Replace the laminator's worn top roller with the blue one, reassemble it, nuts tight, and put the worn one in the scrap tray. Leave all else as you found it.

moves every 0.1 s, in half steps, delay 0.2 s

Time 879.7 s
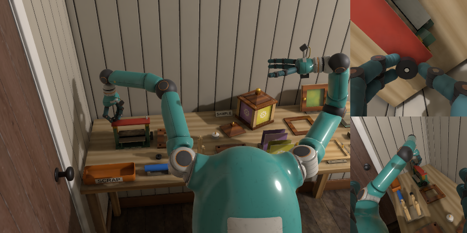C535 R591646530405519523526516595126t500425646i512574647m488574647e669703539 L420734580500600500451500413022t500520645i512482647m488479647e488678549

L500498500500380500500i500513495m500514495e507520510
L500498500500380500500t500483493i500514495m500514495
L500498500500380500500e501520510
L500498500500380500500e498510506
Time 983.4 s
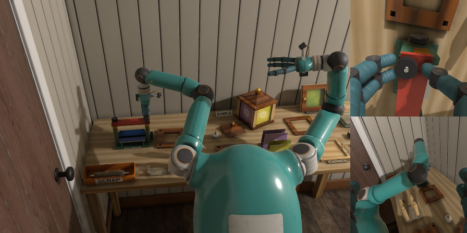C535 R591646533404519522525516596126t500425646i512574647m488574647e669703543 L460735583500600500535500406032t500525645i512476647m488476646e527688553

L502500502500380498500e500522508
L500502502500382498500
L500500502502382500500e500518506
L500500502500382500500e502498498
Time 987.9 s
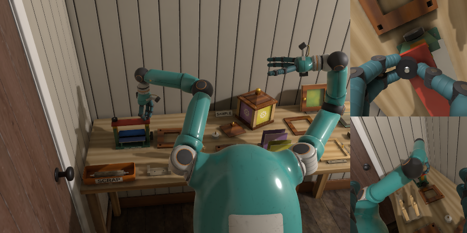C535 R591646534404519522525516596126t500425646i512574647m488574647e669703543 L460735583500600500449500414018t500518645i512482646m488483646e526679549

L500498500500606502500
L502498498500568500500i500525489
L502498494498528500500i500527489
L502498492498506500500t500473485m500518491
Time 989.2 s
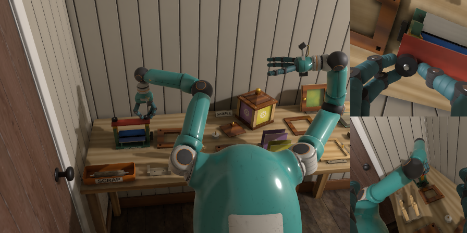C535 R591646534404519522525516596126t500425646i512574647m488574647e669703543 L459735584500600501411500455025t500521645i512476647m488482646e526680550

L502498498500432500500i500499499m500491500
L502500500500458500500i500501500m500497500
hold
Lm500502500
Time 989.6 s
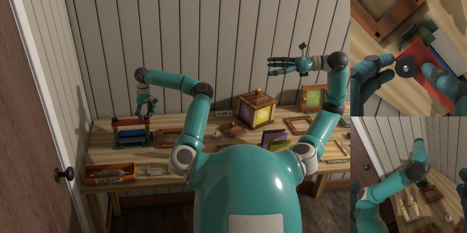C535 R591646533404519522525516596126t500425646i512574647m488574647e669703543 L459735583499600500438500422036t500526646i512474646m488473646e527683551

hold
Lt500495500i500505500m500503501
Lt500489500i500511500m500511501
L502500498500504500500t500497499i500502499m500502500
L502500498500506500500t500491497i500507498m500507498
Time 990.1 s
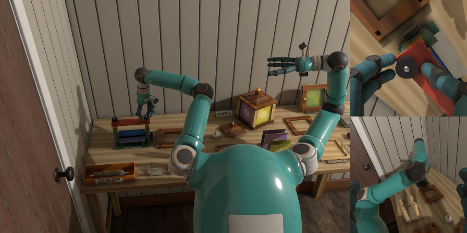C535 R591646533404519522525516596126t500425646i512574647m488574647e669703543 L459735583500600500439500421031t500524646i512477647m488475647e527684552

L502500498498510500500t500482492i500515494m500513495
L500500500498516500500t500473486i500523491m500521491
L500498500500524500500t500477489i500520492m500518493
L500498500500534500500t500479490i500518493
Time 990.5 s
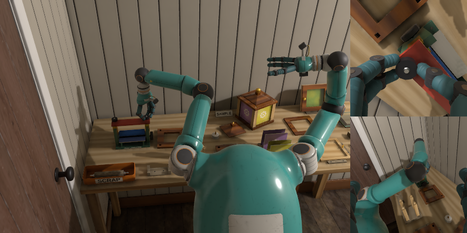C535 R591646534404519522525516596126t500425646i512574647m488574647e669703543 L460735583500600500433500426019t500518644i512481646m488482646e527683551

L500498500500542500500t500477490i500519493
L500498500500546500500t500474487i500522491m500520492e501482490
L502498498500546500500t500472485i500524490m500522491
L502498498500546500500t500470483i500526488m500522490
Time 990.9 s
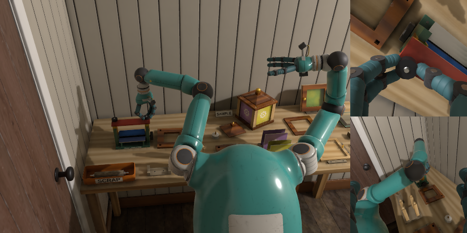C535 R591646534404519522525516596126t500425646i512574647m488574647e669703543 L459735583500600500417500444018t500517644i512482646m488483645e527682551

L504498496498544500500i500527488
L504498496500530500500
hold
hold
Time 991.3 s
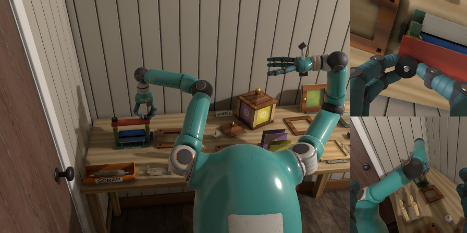C535 R591646534404519522525516596126t500425646i512574647m488574647e669703543 L459735584500600500405500470018t500517644i512481646m488484645e526679550

Lt500477489i500521492m500516494
L504496494t500492497i500508498m500505498
L504496494498504500500t500501500i500499500m500499500
L504492494498502500500t500502500i500498500m500498500
L502476492498496500500t500502500i500497500m500496500
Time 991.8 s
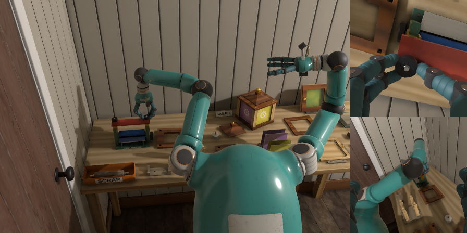C535 R591646534404519522525516596126t500425646i512574647m488574647e669703543 L459735584500600501404500472021t500519645i512479647m488484646e526679550

L498460492500488500500t500503500i500497500m500495500
L474460495500478500500t500507500i500494500m500492500
L448472497500470500500
L418486495500464498500e427494514
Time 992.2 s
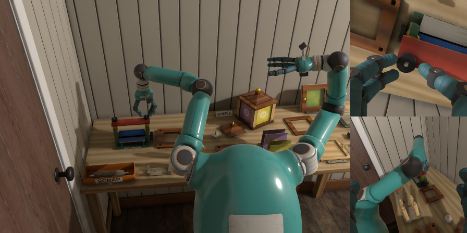C535 R591646533404519522525516596126t500425646i512574647m488574647e669703543 L457728583500600500407500463030t500524645i512476647m488478646e524677549

L398496492500460500500t500502501e409498515
L388500490500458500500e399506514
L390502492500460500500e397512510
L402510493502462500500t500501500e410516505
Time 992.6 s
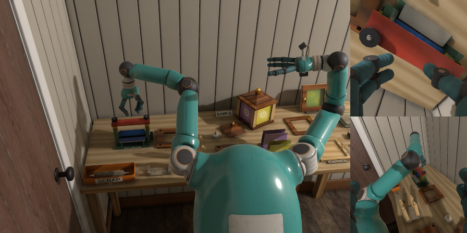C535 R591646533404519522525516596126t500425646i512574647m488574647e669703543 L437726581500600499421500438039t500528646i512472647m488472646e505677552

L422520494502464500500e428520502
L454528495500472502500
L482534499500482502500
L496530502502490500500
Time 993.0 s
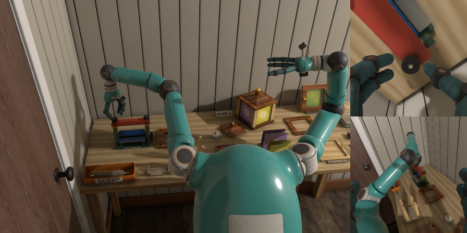C535 R591646533404519522525516596126t500425646i512574647m488574647e669703543 L421729580501600500439500421040t500529646i512472647m488472646e490680553

L500520502
L500510500
hold
hold
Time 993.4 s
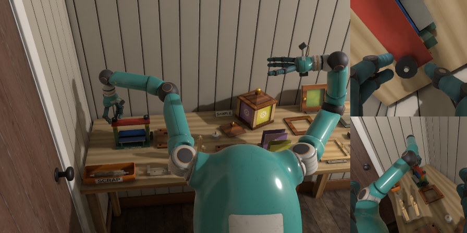C535 R591646533404519522525516596126t500425646i512574647m488574647e669703543 L420735580501600501444501417040t500529646i512472647m488472646e489684554

L502500500t500496500i500504500m500503501
L502500500498504502500t500488500i500512500m500511501
Lt500488500i500512500m500512500
L500500500500506500500t500496499i500503499m500503499
L500500500500508500500t500486494i500511496m500511496
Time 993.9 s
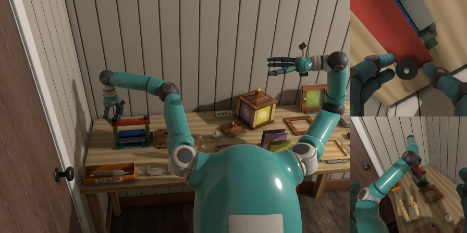C535 R591646533404519522525516596126t500425646i512574647m488574647e669703543 L420735580500600500442500418027t500522646i512479647m488478647e490684555

L500500500500508500500t500475488i500520492m500519492
L500498500500514500500t500469483i500526489m500525489
L500498500500524500500i500525489
L500498500500534500500t500469483i500526488m500525489
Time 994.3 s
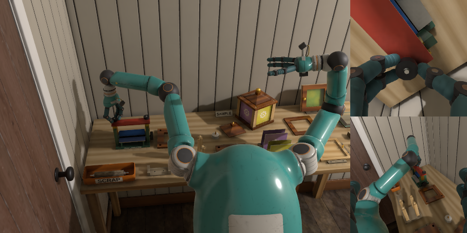C535 R591646533404519522525516596126t500425646i512574647m488574647e669703543 L420735580500600500438500422020t500519645i512482646m488482646e490684555

L500498500500540500500e498484492
L500498500500542500500
L502498498500544500500
L502498498500544500500
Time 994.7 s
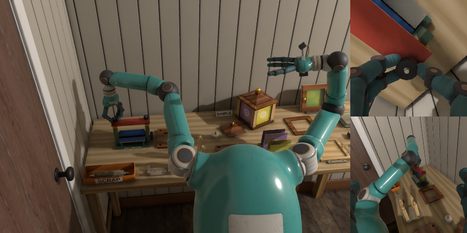C535 R591646534404519522525516596126t500425646i512574647m488574647e669703543 L420735580500600500422500437018t500517644i512482646m488483646e489682554

L502498498500542500500
L502498496498528500500
Lm500521490
L502498496500504500500
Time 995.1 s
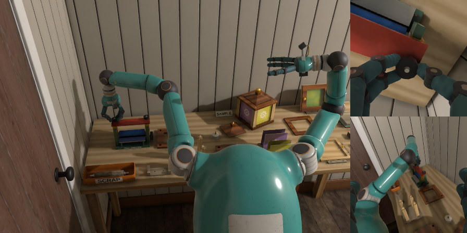C535 R591646534404519522525516596126t500425646i512574647m488574647e669703543 L419735581500600501407500463017t500517644i512482646m488484646e489680553

hold
Lt500477489i500521492m500516494
L502496496t500492497i500507498m500506498
Lt500501500i500499500m500499500
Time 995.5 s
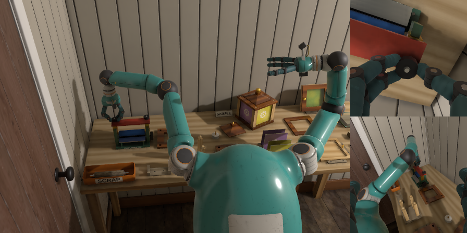C535 R591646534404519522525516596126t500425646i512574647m488574647e669703543 L419735581500600501406500467018t500518644i512481646m488484646e489680553

L502494494t500502500i500498500m500498500
L502490494t500503500i500498500m500497500
L502472496t500503500i500497500m500496500
L502452496500498500500t500513500i500489500m500486500
L507442488506482504500t500521501i500481500m500478500
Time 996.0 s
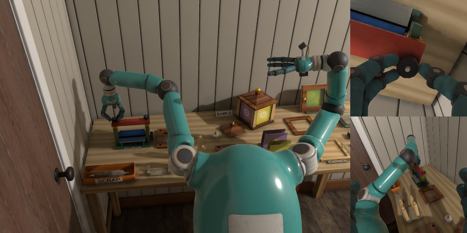C535 R591646534404519522525516596126t500425646i512574647m488574647e669703543 L420732581500600500405500468026t500522645i512478647m488480646e489679552

L513442481516460509500t500526501i500475500m500474500e543462484
L524446471527434512500t500527500i500473500m500473500e573474492
L530450462537416512500e592496503
L532454460546408509500i500489499e592520511
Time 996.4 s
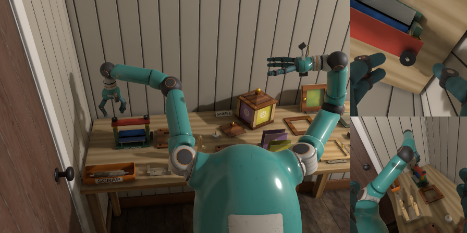C535 R591646533404519521525516596126t500425646i512574647m488574647e669703543 L422720577493599511418500442079t500549646i512453647m488453647e497673550

L532456460550408503500e582522507
L530462462548418497500e570510496
L526468465544430492500e559500489
L517476475534450492500
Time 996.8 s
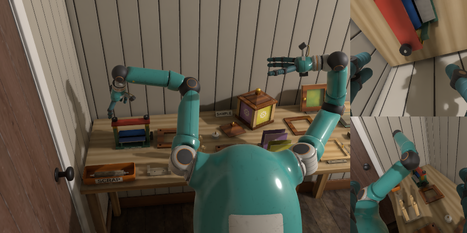C535 R591646534404519522525516596126t500425646i512574647m488574647e669703543 L428711570476592532464522409099t500559645i512443647m488443647e512676551

L511486485522468495500
L504494492512484497500
hold
hold
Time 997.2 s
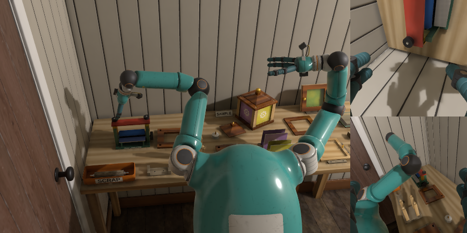C535 R591646533404519522525516596126t500425646i512574647m488574647e669703543 L431706565467584543497545411100t500559645i512442646m488443647e522676549

hold
hold
hold
hold
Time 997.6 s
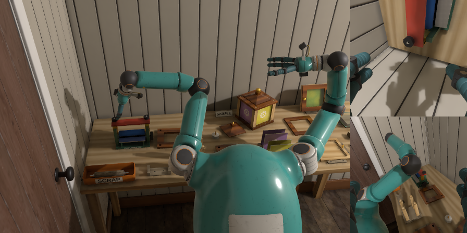C535 R591646533404519522525516596126t500425646i512574647m488574647e669703543 L431706565467584544497545411100t500559645i512442646m488443647e522676549

hold
hold
hold
hold
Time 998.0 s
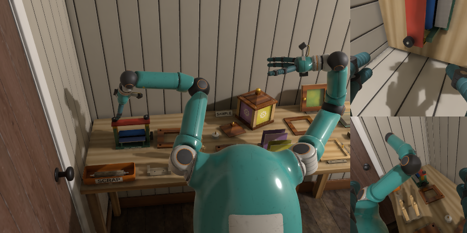C535 R591646533404519522525516596126t500425646i512574647m488574647e669703543 L431706565467584543497545411100t500559645i512442646m488443647e522676549

done
